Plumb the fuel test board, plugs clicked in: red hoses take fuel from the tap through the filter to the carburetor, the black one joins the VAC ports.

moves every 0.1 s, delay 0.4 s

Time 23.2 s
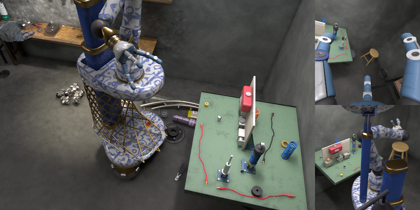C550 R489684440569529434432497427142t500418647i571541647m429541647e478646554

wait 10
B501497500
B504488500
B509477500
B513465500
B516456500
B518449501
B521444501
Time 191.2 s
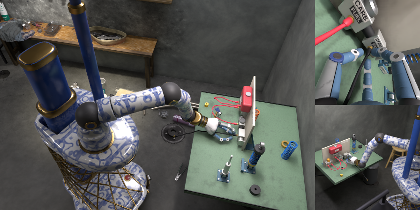C550 R598808451590531471488453413021t500482647i516509646m484509647e514716442

R482476502496493510500t500492500
R476473502494488515500
R473478502492483518500i502501500
R474486501490479520500
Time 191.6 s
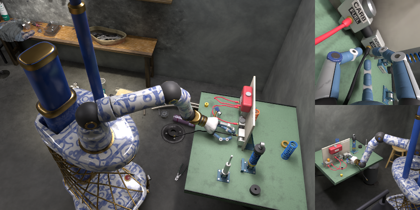C550 R595804452590533472490452413033t500475647i521512647m479512647e514711441

R477492500488478520500
R479495500487477519500
R480497501487476518500
R481498501486476516500
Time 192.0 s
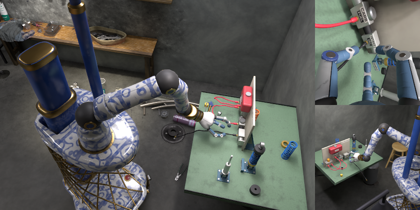C550 R586796454586549486518445418042t500471647i525514646m475515647e510694437

R481499501486475515500
R482500502486475515500
R482500502486475514500
R483500502486474513500
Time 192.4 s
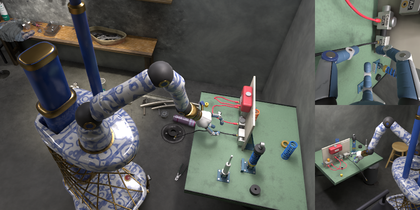C550 R576795455570571504562442447042t500471647i525514646m475515647e503677432

R483501502487473512500
R483502502487473512500
R483502502487473512500
R483502503487473511500
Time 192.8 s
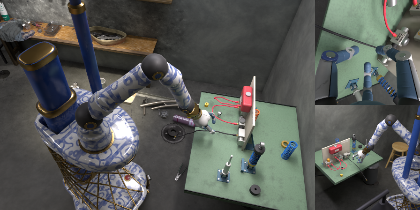C550 R567795456551585511586450488042t500471647i525514646m475515647e498671435

R483503503488472511500
R483504503489472511500
R484504503490472511500
R484504503490472511500
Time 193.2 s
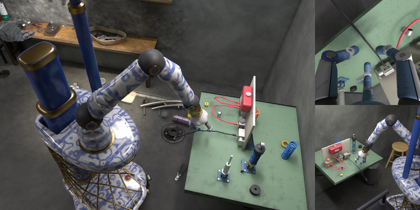C550 R559797458532594512588466533042t500471647i525514646m475515647e496670439

R484506503491472512500
R484507504492471512500
R484508503494471513500
R483509504496472514500
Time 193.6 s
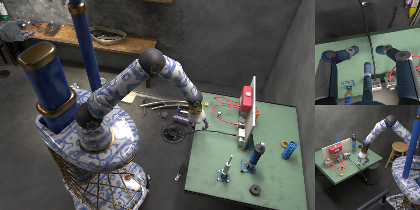C550 R552799459512599506569487571042t500471647i525514646m475515647e496671440

R484510504499472514500
R485512503502473515500
R484515503507474515500
R484519503510475515500
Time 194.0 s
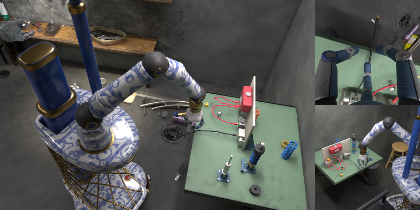C550 R544802461493600498533504594042t500471647i525514646m475515647e501677440

R484522502513477513500
R486524502514480511500
R489522502511486508500
R493518501507491505500
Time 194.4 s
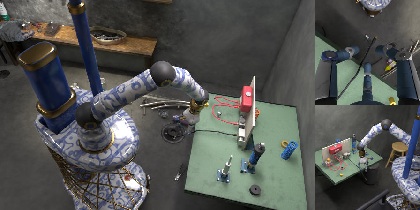C550 R537807462475597499498500600042t500471647i525514646m475515647e506683437

R496510501
hold
hold
hold
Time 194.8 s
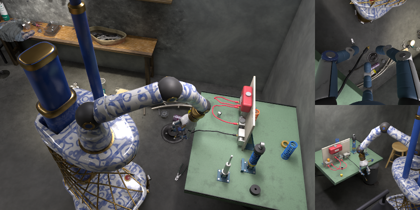C550 R531816463461592507473481594042t500471647i525514646m475515647e512695429

R503504503500501500500t500503500i498499500m503498500
R506509506500502500500t500505500i496498500m505497500
R507517508500502501500t500505500
R506523508500502500500t500502499i497499499m504498498
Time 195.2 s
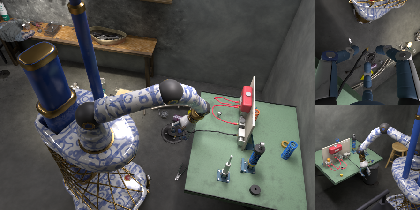C550 R531818464460591508471480594042t500471647i525514646m475515647e513698428

R503521505500502500500t500509497i489494496m512493495
R500514502t500502500i498499500m503498499
R499507500t500506498i493496497m507496497
Rt500496501i504502502m494503502
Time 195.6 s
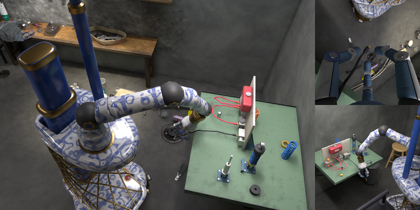C550 R533823466459591509474479594033t500476647i522513646m479512647e515703429

Rt500497501m495503502
hold
Rt500501501i500500501m500500501
R500501499500500499500t500504501i497498501m503498501
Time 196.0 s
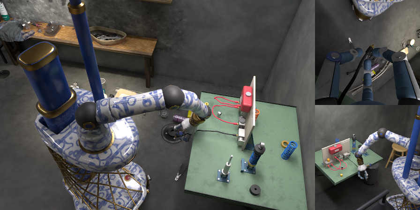C550 R533829467459591509475479595020t500481645i516509644m486508644e516710431

R499502498500500498500
Rt500505500i496497500m504498500
Rt500506500i495497500m505497500
Rt500506500i495497500m505497500
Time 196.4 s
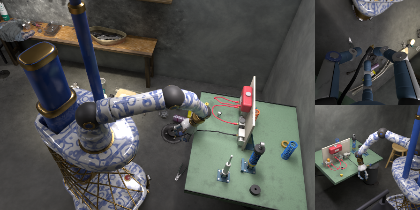C550 R533829467460591509475480595027t500479647i519511647m482510646e516709431

Rt500505500i495497500m505497500
Rt500506500i495497500m505497500
Rt500506499i494497499m505497499
Rt500501499i499499499m505497499
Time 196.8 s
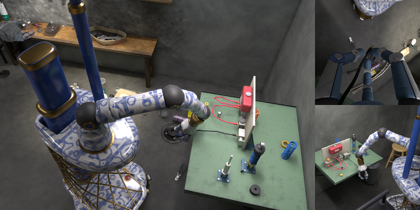C550 R533830467461592509475480595017t500484647i514508647m486508647e516709430

hold
R500498500500501500500t500511494i486491491m513493492
R501491500500502499500t500521489i475486483m522488483
R501481500498504498500t500521489i475486483m522488483
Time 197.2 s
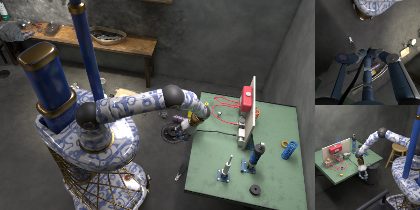C550 R533829467461592509475480595008t500489648i511507648m490505647e516709431

R504467501495509496500
R506456501491515494500i478486484e484455512
R509456502489520492500t500520488i477485482m523486482e480455517
R510461503489523491500t500522486i474484479m526484479e480462519
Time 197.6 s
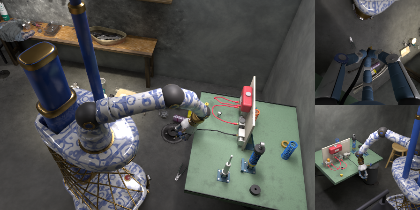C550 R534826467463592509478481596004t500490646i508506646m492505646e515705430

R511468503490525491500t500525485i472482477m528483476e480469518
R512474503491526490500t500526483i471482475m530482474e481474518
R512479503493526489500e482479517
R513482504495527488500e482481516
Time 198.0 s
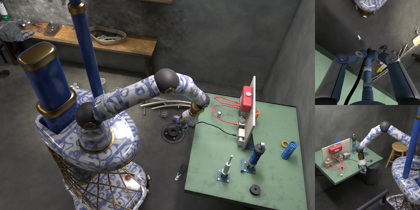C550 R537808467475597504504497600004t500490646i508506646m492505646e507686436

R513484503497527488500t500523486i474483479m527483478e483484514
R513485503499527488500t500519489i479486484m523486483e484486513
R512487503501528488500t500515492i483488488m518488487e484487512
R513488503503528488500t500511495i488491493m513491492e485489511
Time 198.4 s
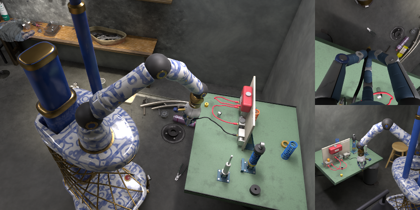C550 R543799468490600500542504591003t500491646i507506646m492506646e499676443

R514488503505527488500t500507497i494495496m507494495e487490509
R513489503507527489500t500506497m507495496e488491507
R513490504509527489500
R514491504510527489500
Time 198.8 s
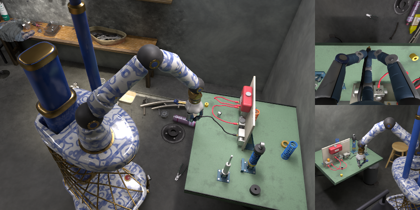C550 R549793470508600501575493565003t500490647i507506646m492506647e493671448

R514492503511527490500
R514493504512527490500
R514493504513526490500
R514494504514525490500
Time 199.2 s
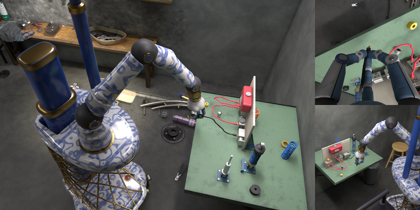C550 R556789471525597507592474528004t500490647i507506646m492506647e488667451

R515495503515525490500
R515495504516525491500
R515496505517524491500
R515497504518523491500
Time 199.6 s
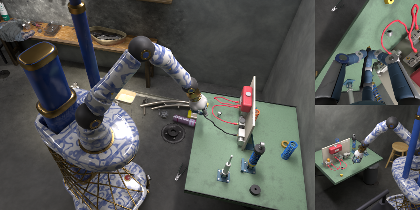C550 R562786473542590511591460485004t500490647i507506646m492506647e486666452

R515497504519522490500
R515498504519521490500
R516498505520521490500
R516499505520520490500
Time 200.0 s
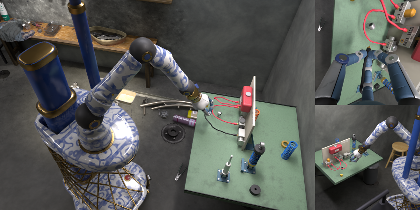C550 R569784474556582514575458449004t500490647i507506646m492506647e488667450

R516501505521519489500
R517503505521518488500
R518506505521517487500
R520508505520517486500e520535503
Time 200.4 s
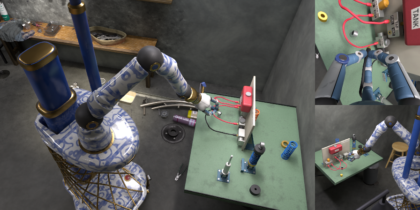C550 R577783476573567514543471415004t500490647i507506646m492506647e496672441

R524512505519516486500e519541508
R526514506517514486500e518546510
R521513505511510489500e512537509
R515510503506506493500e507527508
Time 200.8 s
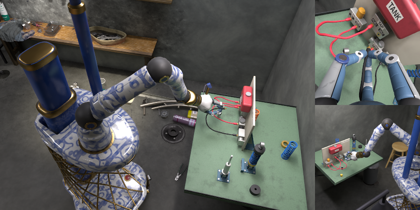C550 R584784478585551511518492402004t500490647i507506646m492506647e503680439

R508505502502502496500t500507497
hold
hold
R499500500500500500500i494495497
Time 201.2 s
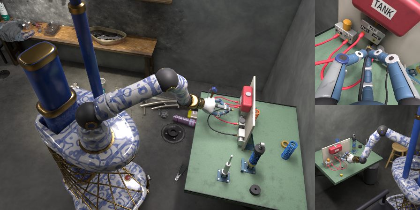C550 R595790479594533502498512401004t500490647i507506646m492506647e511699443

R501500500
R506500499500503499500
R511499498501507498500
R513500498501508498500
R512500499501507498500
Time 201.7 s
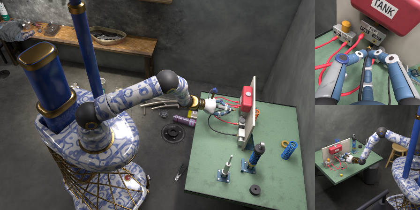C550 R596790479595532502498512401004t500490647i507506646m492506647e511701444

R507500499
R502499500500502499500
R500499499
R500500500500500500500
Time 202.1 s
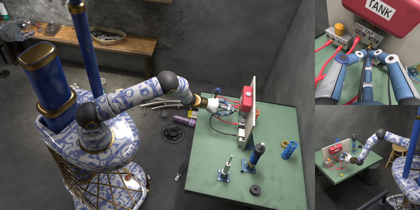C550 R601790478595530492487513402004t500490647i507506646m492506647e511705446

hold
R501500499
R502500498
R504500498
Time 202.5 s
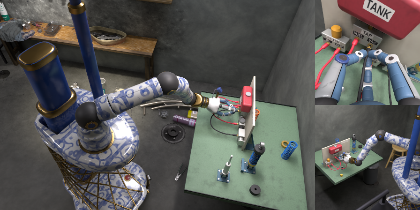C550 R601790478595529490486514402004t500490647i507506646m492506647e511706447

R504500499
R505501499
R507501499
R510500497
R511500496
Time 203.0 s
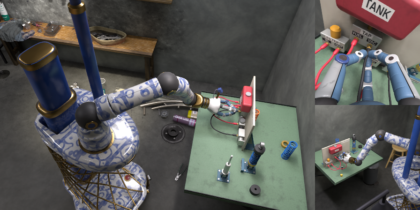C550 R602790478595529491486514402004t500490647i507506646m492506647e511706446

R510500496
R509501496
hold
hold
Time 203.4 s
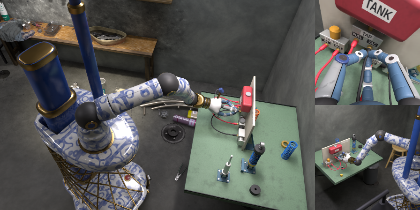C550 R604791477595529491486514402004t500490647i507506646m492506647e512707446

R508501497
R509501497
R503500499
R497500501
R497500501
hold
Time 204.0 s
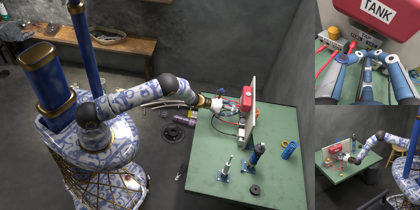C550 R605790477595529491486514402004t500490647i507506646m492505647e512708446

hold
Rt500506497i495496497m506496496
R500500500t500501498i501499499m501499498
Rt500495499i506502500m495502499
Rt500493499i508503500m493503499
Rt500493500i509503501m492504500
Ri505502501m495503501
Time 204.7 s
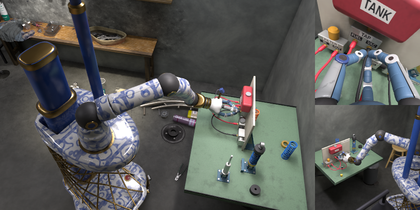C550 R604790477595529490486514402004t500489647i507506646m492505647e512707446

R500499500t500499500
hold
R499499500t500497500i503502500m498501500
R497495498t500491500i507505500m493504500
